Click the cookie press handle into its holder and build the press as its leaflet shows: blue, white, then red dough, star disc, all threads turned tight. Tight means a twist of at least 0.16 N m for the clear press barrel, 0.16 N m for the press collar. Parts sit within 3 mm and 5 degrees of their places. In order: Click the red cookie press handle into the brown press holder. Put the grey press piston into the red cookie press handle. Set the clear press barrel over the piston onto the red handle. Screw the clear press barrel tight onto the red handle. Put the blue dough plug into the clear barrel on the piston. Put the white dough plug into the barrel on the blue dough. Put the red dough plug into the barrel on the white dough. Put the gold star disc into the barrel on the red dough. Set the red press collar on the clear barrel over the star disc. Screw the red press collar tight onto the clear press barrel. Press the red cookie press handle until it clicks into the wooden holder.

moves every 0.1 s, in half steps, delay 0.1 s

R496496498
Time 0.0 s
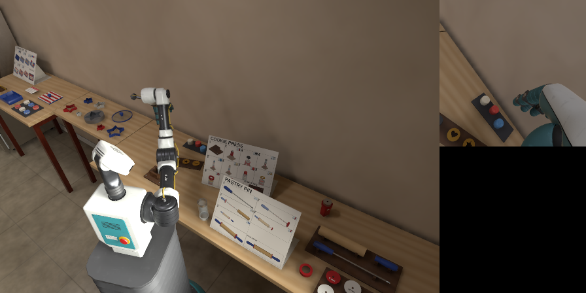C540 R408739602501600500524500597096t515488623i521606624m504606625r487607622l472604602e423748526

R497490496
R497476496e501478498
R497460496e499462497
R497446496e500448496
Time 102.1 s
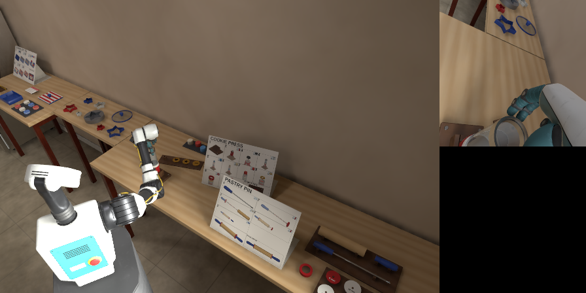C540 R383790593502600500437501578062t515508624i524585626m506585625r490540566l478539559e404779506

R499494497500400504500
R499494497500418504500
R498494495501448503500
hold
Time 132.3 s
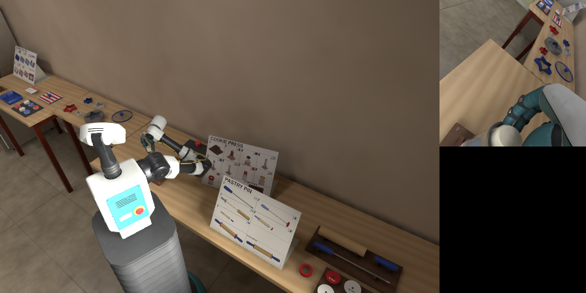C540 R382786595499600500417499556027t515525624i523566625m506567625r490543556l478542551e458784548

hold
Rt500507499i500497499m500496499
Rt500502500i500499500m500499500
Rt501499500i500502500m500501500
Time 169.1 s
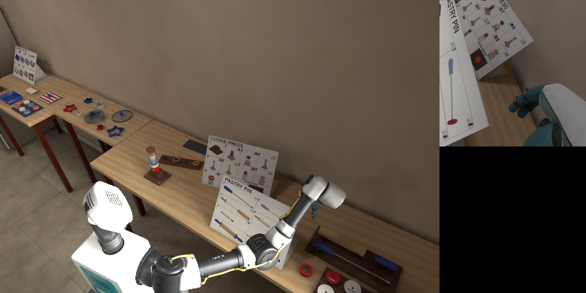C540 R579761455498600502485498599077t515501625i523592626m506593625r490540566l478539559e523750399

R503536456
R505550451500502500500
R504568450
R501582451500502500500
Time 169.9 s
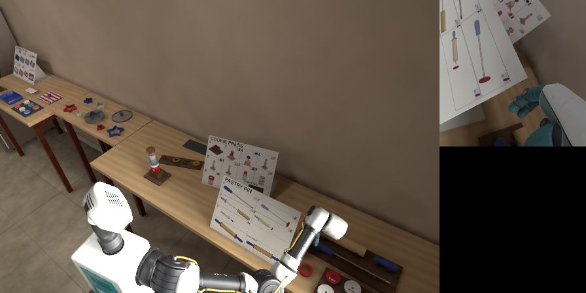C540 R581790437499600501488499599077t515501625i524592626m506593625r490540566l478539559e524765370

R496604478501502498500
R495604479
R494602481498502499500
R492598485
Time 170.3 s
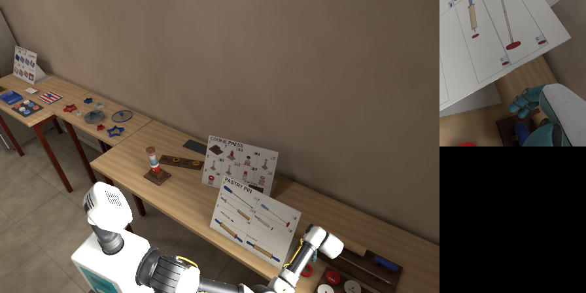C540 R581812433499600501489499599077t515501625i524592626m506593625r490540566l478539559e520771364

R493586487
R494572490
R497554494
R496540495
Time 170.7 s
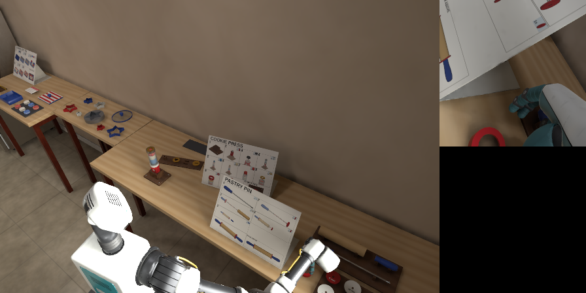C540 R580830431499600500489500599077t515501625i524592626m506593625r490540566l478539559e517777366

R498518499
hold
hold
hold
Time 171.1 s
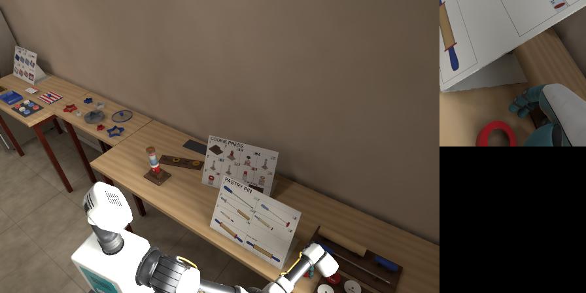C540 R580834430499600500489500599077t515501625i524592626m506593625r490540566l478539559e517778367

hold
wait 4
R497514501501500498500
R498534504
R495540504
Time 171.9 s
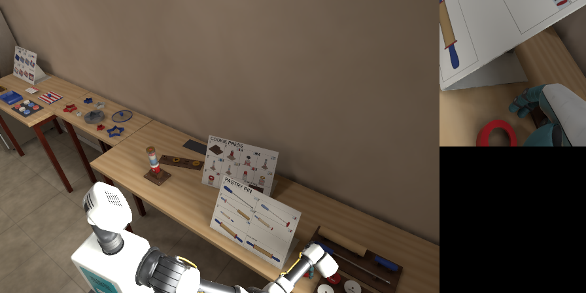C540 R580837430500600500489500599077t515501625i524592626m506593625r490540566l478539559e516779369

R495532504
R497516501499502497500
hold
R496496498
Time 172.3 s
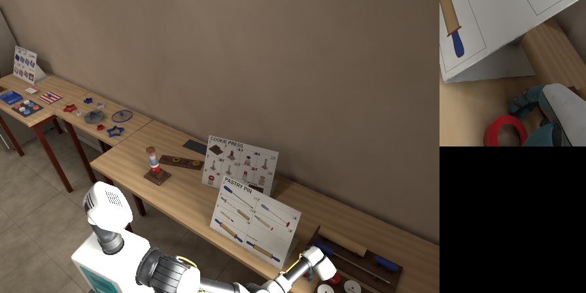C540 R580842431501600500490500599077t515501625i524592626m506593625r490540566l478539559e515780371

hold
hold
Rt500504500i500496500m500495500
hold
Ri500496500m500495500
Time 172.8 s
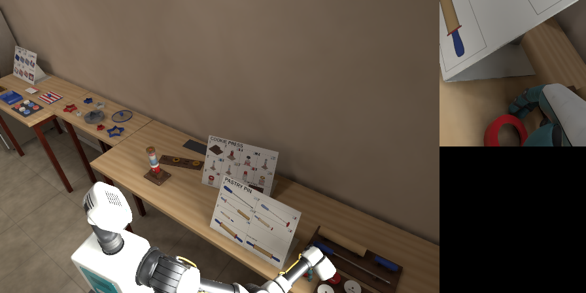C540 R581842431501600500490500599071t515503625i523589626m506589625r490540566l478539559e515780371

Rt500504500i500496500m500495500
Ri500496500m500495500
Rt500504500i500496500m500495500
Rt500503500i500496500m500495500
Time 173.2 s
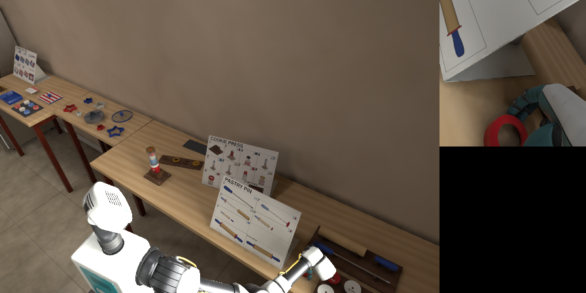C540 R580842431501600500490500599062t515507625i523585626m506584625r490540566l478539559e515780371

Rt500504500i500495500m500495500
Ri500495500m500495500
Rt500504500i500495500m500495500
Rt500499500i500495500m500500499
Rt500507500i500497500m500496499
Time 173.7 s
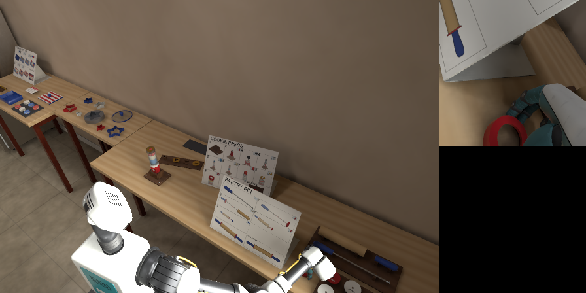C540 R580842431501600500490500599055t515509625i524579626m506579626r490540566l478539559e515780371

Rt501524497i499490499m500489497r500501498l501500498
Rt503540491i499483497m500482495r500500497
R496486500t504544488i498480496m500480494l501501497
R496470500t504544487i498477495m499477493r500500497
R496450498m499476493r500500497l501500498
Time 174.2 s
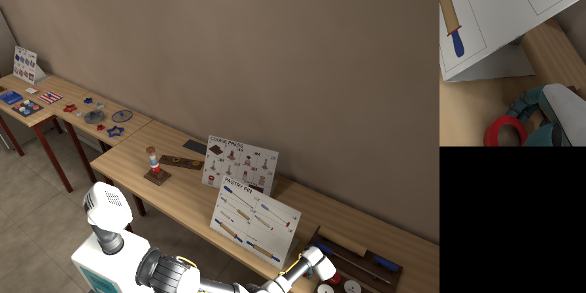C540 R580841431501600500490500599051t515512625i524578626m506579625r490540563l479540557e516780370

R496434498i498477494l500500498
R495416497r500500497l500500498
R493400501502500501500
R489390503i497478495r500501497l500501498
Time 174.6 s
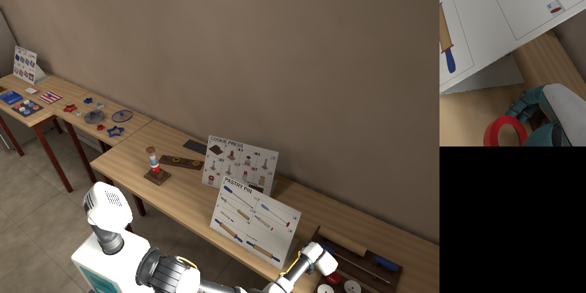C540 R580827431501600500490500599051t515512625i524577625m506578625r490540560l479540554e518775363

R485388508502498501500
R482386513502498501500
R479386518504498502500r500501498l500501498
R476388524
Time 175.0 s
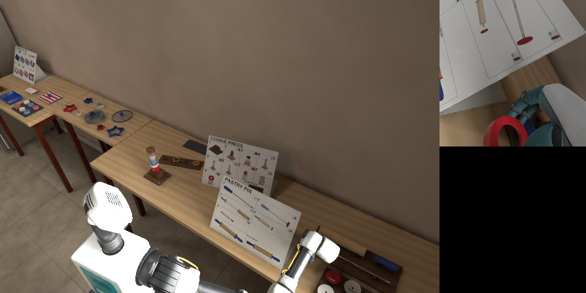C540 R578805433501600501489499599051t515512625i524577625m506578625r490541558l478541552e522766358

R473392531502498501500
R470398541502496501500r500502499
R466402552
R467410564500496500500
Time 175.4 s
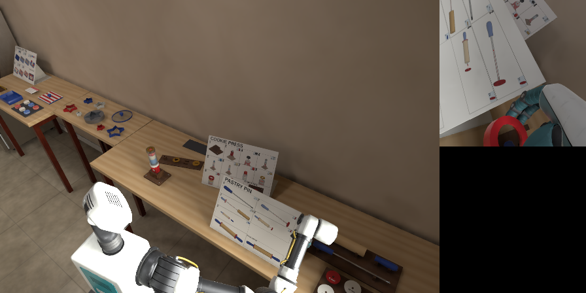C540 R573784440500600503487497599051t515512625i524577625m506578625r490542556l478542551e524763365

R465418574500496500500
R468430583
R471442589498498499500
R475454586498498499500
